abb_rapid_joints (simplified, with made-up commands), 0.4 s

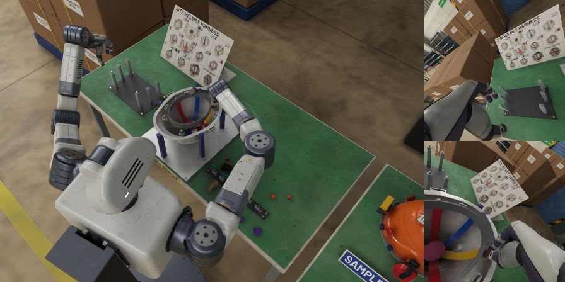R joints 86 4 -98 57 70 -48 35, 698 80 961, 2 1 -100, 88 47 2, 0, tips 16 42 124, 19 52 126, 6 44 71, -10 40 63, -21 39 57. L joints 47 46 4 80 35 -95 2, 596 550 1096, 1 0 -100, -96 -26 -1, 55, tips 15 -12 125, 24 -82 126, 6 -82 125, -10 -40 66, -22 -39 59. Torso joints 729. Base. Camera -177 -377 2113, 50 27 -83, 47 -88 0
T_ROB_R: MoveAbsJ [85.9,3.5,-97.8,57.0,69.7,-47.9,35.2], v10, fine, tool0;
T_ROB_R: g_MoveTo 0.0;
T_ROB_R: Set_thumb [15.7,42.1,124.2];
T_ROB_R: Set_index [18.7,51.8,125.9];
T_ROB_R: Set_middle [6.5,44.1,70.9];
T_ROB_R: Set_ring [-9.6,40.4,62.9];
T_ROB_R: Set_little [-20.8,39.1,57.1];
T_ROB_L: MoveAbsJ [47.3,46.1,3.5,80.4,35.2,-95.3,1.8], v10, fine, tool0;
T_ROB_L: g_MoveTo 55.1;
T_ROB_L: Set_thumb [14.7,-11.5,124.6];
T_ROB_L: Set_index [24.1,-81.6,125.6];
T_ROB_L: Set_middle [5.8,-81.7,125.2];
T_ROB_L: Set_ring [-9.7,-40.1,66.1];
T_ROB_L: Set_little [-21.7,-39.1,59.2];
Set_torso [728.5];
Set_base [0.0,0.0,0.0];

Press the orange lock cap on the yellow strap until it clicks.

T_ROB_R: MoveAbsJ [84.0,2.6,-98.3,54.9,70.0,-47.3,34.0], v40, fine, tool0;
T_ROB_R: Set_thumb [16.8,56.6,118.9];
T_ROB_R: Set_index [19.4,36.4,119.8];
T_ROB_R: Set_middle [6.5,44.1,65.9];
T_ROB_R: Set_ring [-9.6,40.4,59.3];
T_ROB_R: Set_little [-20.6,39.1,53.6];
T_ROB_L: MoveAbsJ [48.3,45.8,2.8,79.0,34.9,-94.9,1.4], v20, fine, tool0;
T_ROB_L: g_MoveTo 55.3;
T_ROB_L: Set_thumb [14.8,-11.1,124.6];
T_ROB_L: Set_index [24.1,-81.5,125.7];
T_ROB_L: Set_middle [5.8,-81.5,125.2];
T_ROB_L: Set_ring [-9.8,-40.2,65.6];
T_ROB_L: Set_little [-21.5,-39.1,59.3];
Set_torso [727.0];
Set_base [0.0,-0.1,0.0];
